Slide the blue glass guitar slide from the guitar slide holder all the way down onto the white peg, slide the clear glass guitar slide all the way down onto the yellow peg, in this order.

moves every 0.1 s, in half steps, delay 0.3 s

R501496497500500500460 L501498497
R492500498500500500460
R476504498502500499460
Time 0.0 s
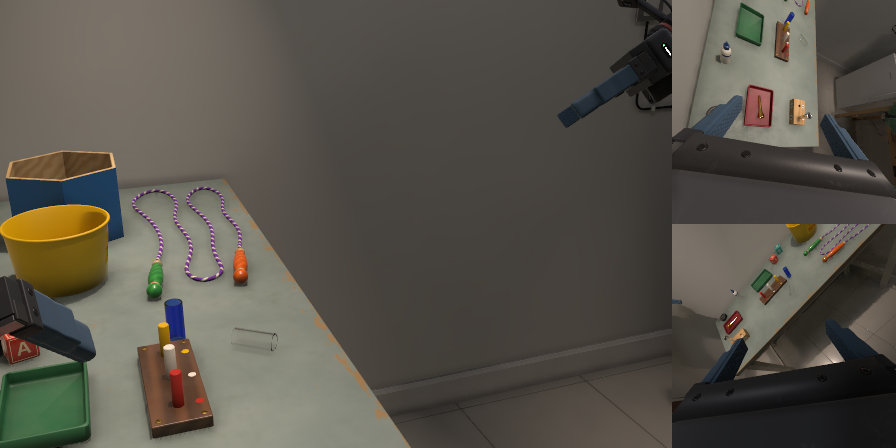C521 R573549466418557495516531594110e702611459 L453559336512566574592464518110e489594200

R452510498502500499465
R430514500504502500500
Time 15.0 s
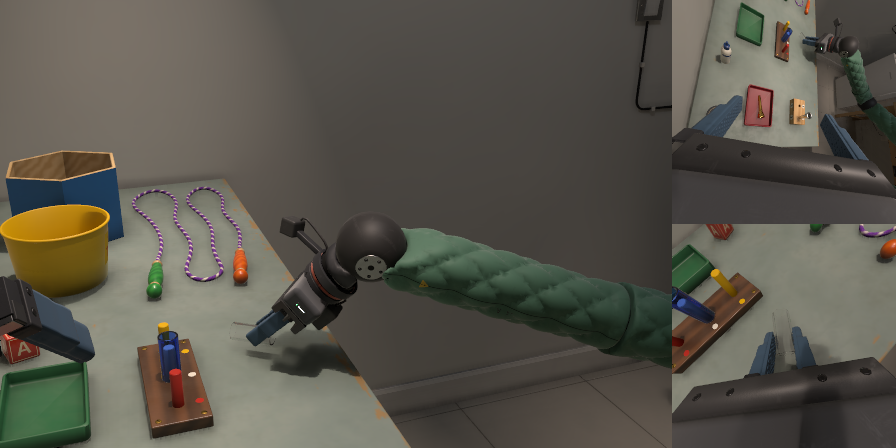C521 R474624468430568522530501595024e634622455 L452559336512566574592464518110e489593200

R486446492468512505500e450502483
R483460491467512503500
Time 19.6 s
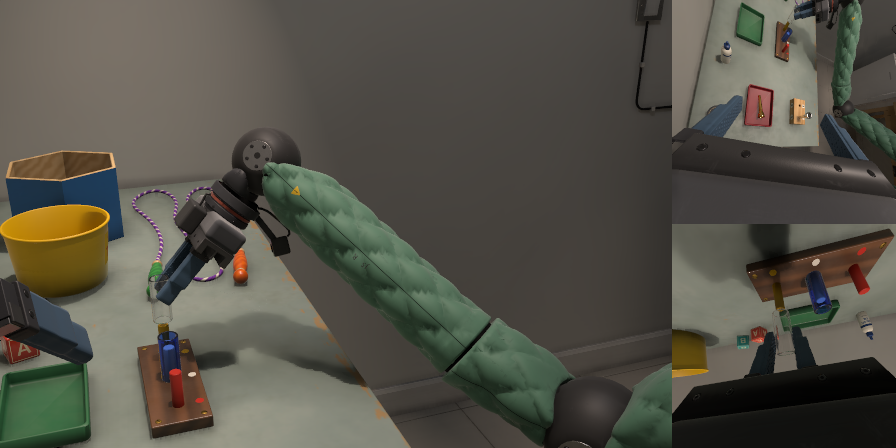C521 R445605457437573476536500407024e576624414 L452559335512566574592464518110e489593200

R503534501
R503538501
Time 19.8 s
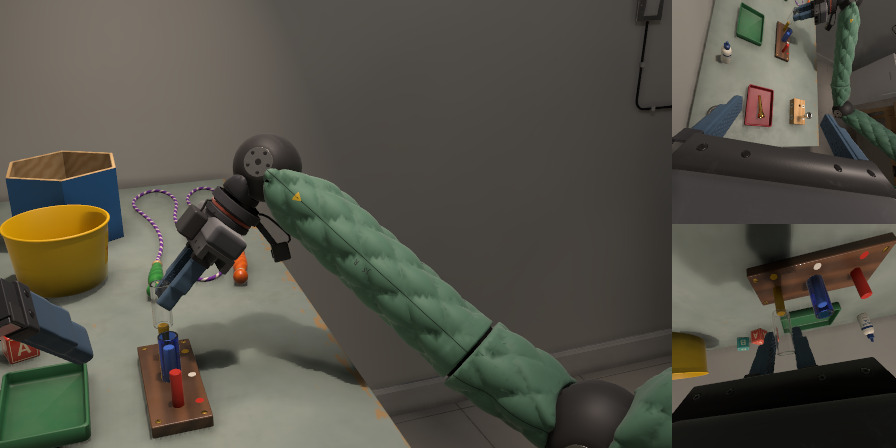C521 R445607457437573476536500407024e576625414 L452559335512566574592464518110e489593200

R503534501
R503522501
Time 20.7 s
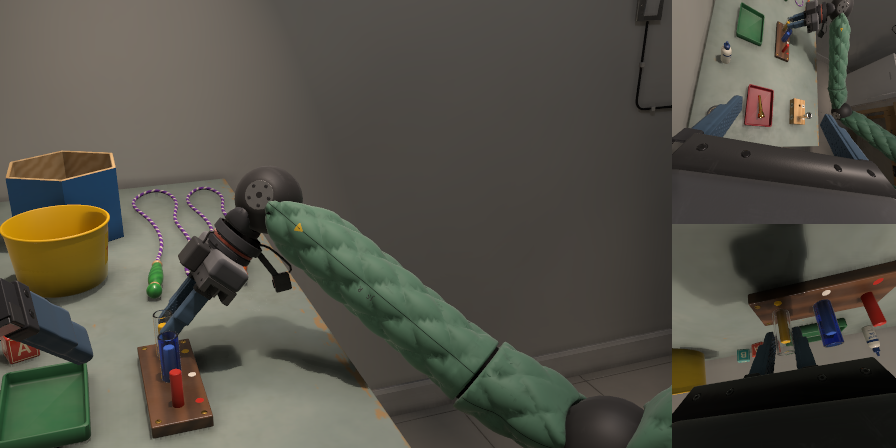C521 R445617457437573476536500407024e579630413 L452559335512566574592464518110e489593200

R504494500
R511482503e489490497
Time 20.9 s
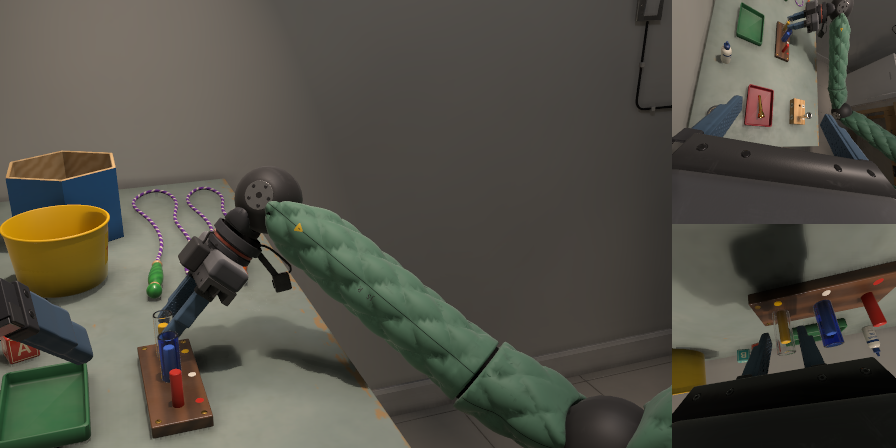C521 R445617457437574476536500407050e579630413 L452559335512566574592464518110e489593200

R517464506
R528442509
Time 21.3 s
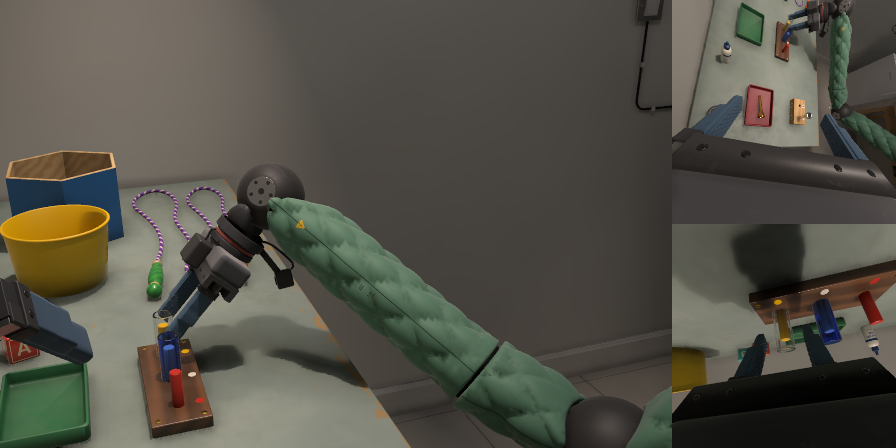C521 R447615458437574476536500407050e579630412 L452559335512566574592464518110e489593200

R551412519e507472540
R545424517e518472550
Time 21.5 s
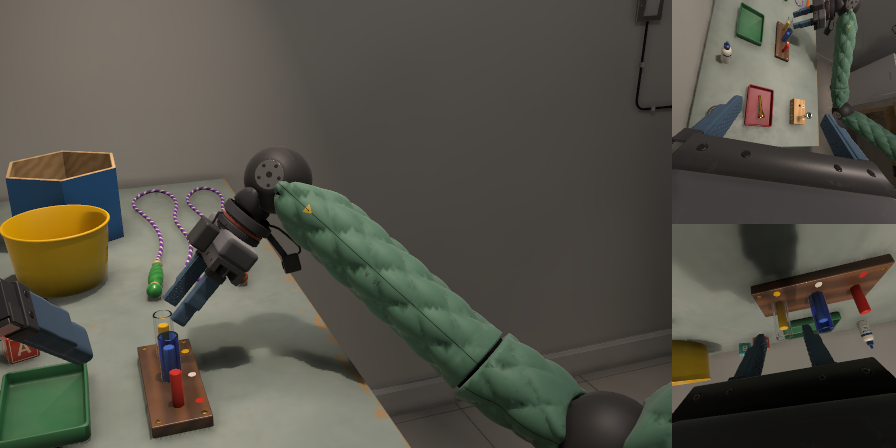C521 R450609459437574476536500407050e579629414 L452559335512566574592464518110e489593200

R540438516e513474541
R527456510e503482521
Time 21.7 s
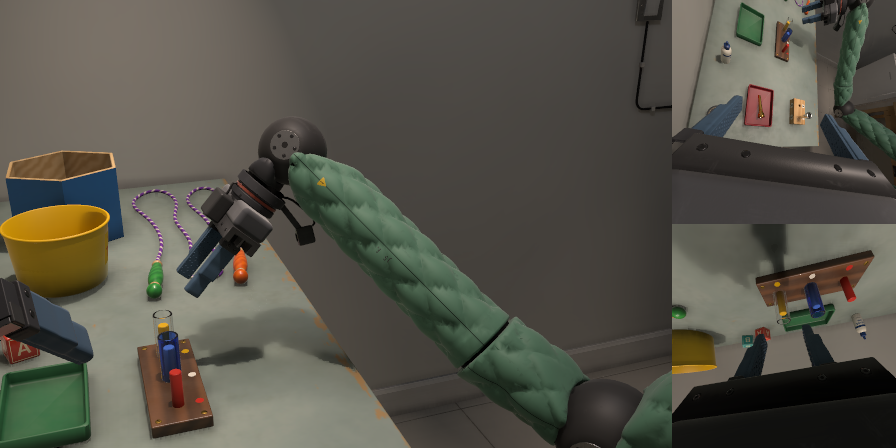C521 R455599461436573476536500407050e580627417 L452559335512566574592464518110e489593200

R516470504
R511484503
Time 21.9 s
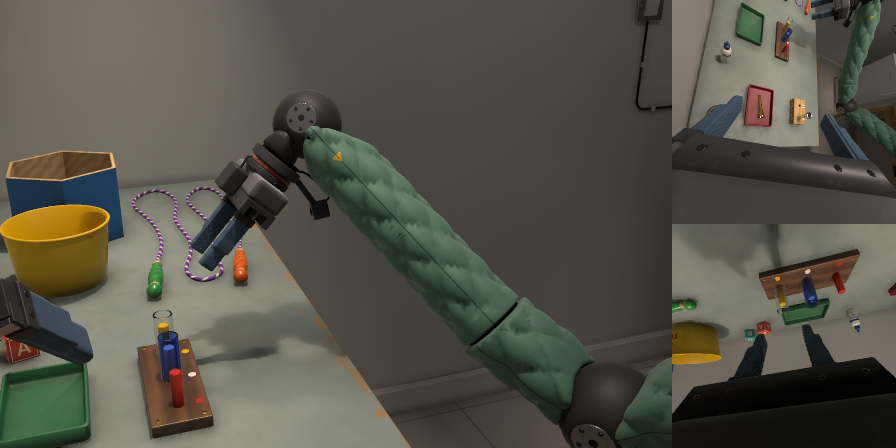C521 R459592463437574476535500407050e582625422 L452559335512566574592464518110e489593200

R505494501
hold
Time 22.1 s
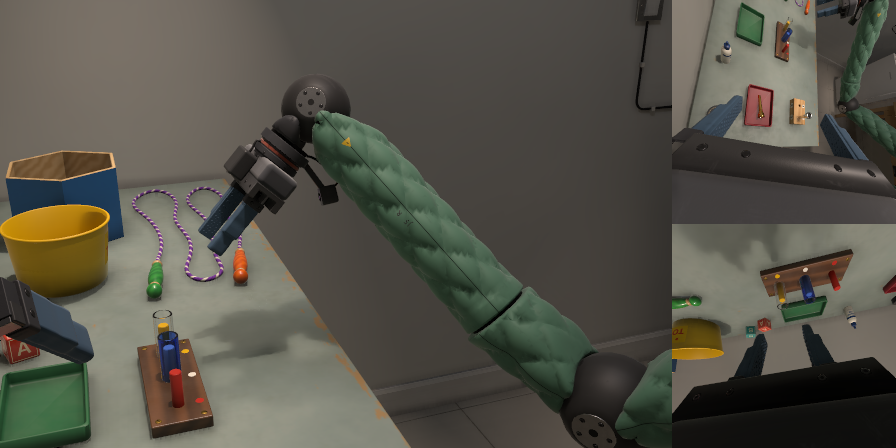C521 R461588463437573476536500407050e583623425 L452559335512566574592464518110e489593200

hold
hold
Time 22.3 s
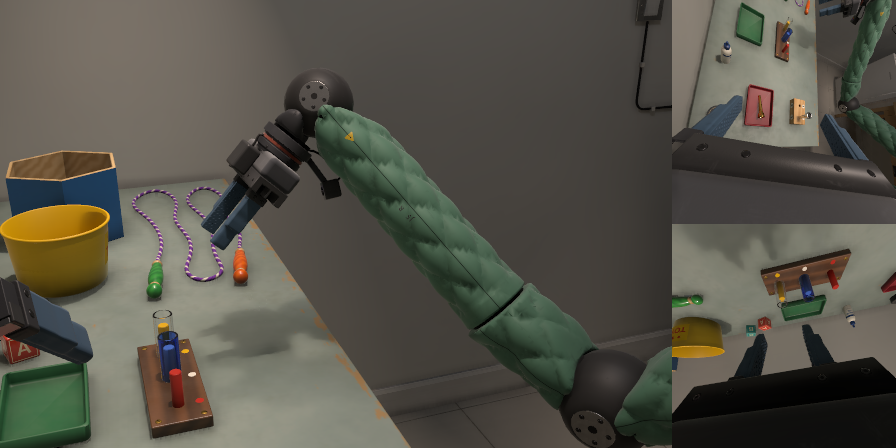C521 R462587464437573476536500407050e583622425 L452559335512566574592464518110e489593200

hold
R502498499
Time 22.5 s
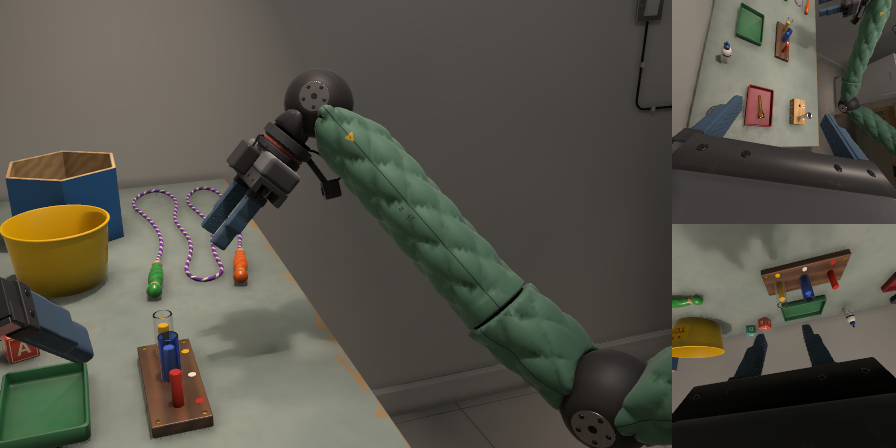C521 R462587464437573476536500407050e583622425 L452559336512566574592464518110e489593200

hold
R502498499
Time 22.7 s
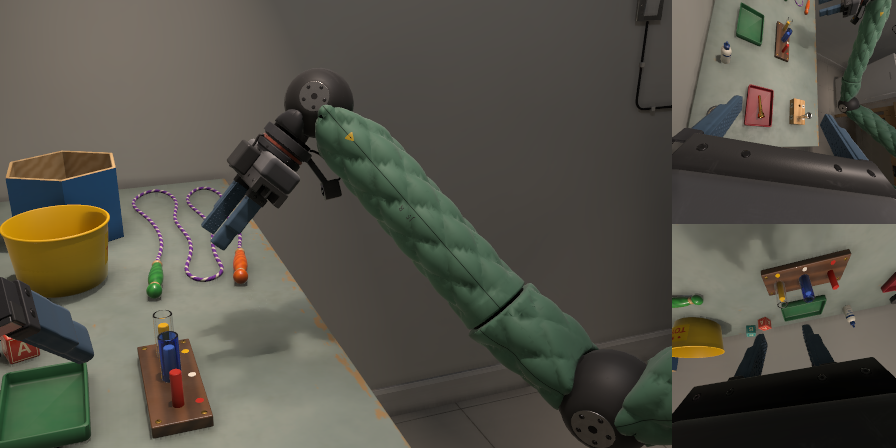C521 R462587464437573476536500407050e583622425 L452559336512566574592464518110e489593200

hold
hold
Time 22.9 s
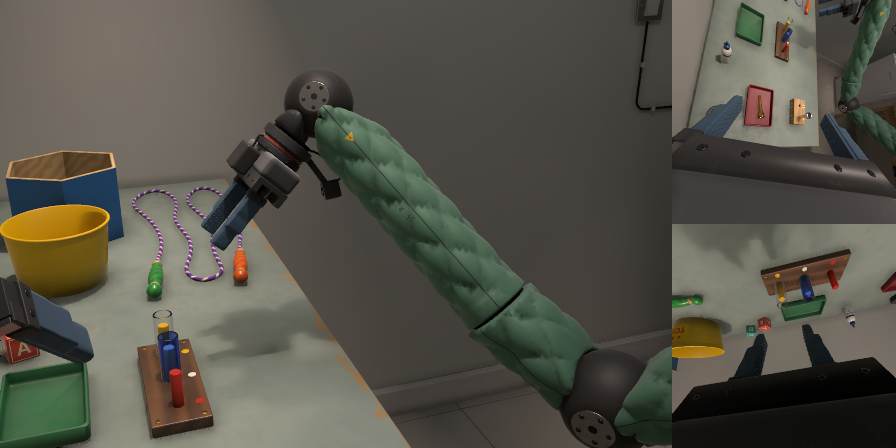C521 R462587464437573476536500407050e583622425 L452559335512566574592464518110e489593200

hold
hold
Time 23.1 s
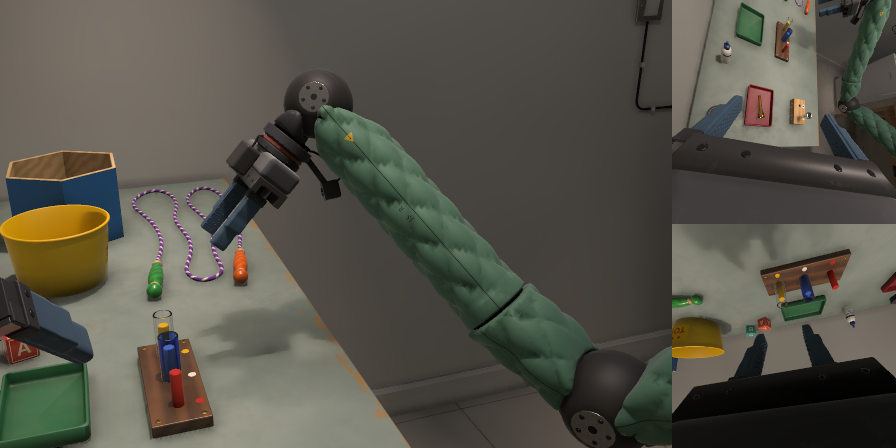C521 R462587464437574476536500407050e583622425 L452559335512566574592464518110e489593200

done
